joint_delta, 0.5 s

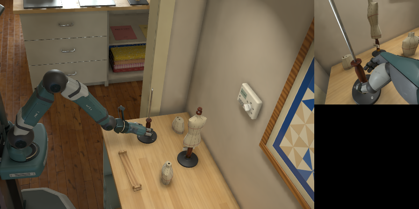R joints -6 25 122 -30 67, 661 100 74, 54 61 -57, 75 -66 0, 48, tips 15 14 124, 21 75 125, 4 78 125. Torso joints 482. Base. Camera 372 -1160 1330, 20 74 -64, 98 -17 10

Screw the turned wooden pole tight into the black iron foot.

R472525454521500503t500500500i500503501m500501500 B500500500
